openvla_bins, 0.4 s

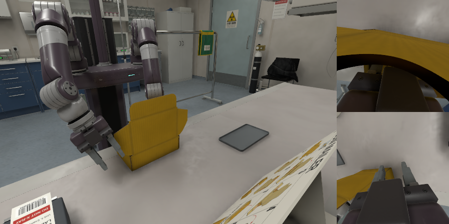R -165 137 508, 45 81 37, -76 57 -31, 47. L -33 134 739, 9 95 31, -80 26 -55, 47. Base. Camera 428, -3 -92 -39

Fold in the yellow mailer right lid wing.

124 125 140 134 125 130 129 128 138 133 128 128 128 128 128 128 128
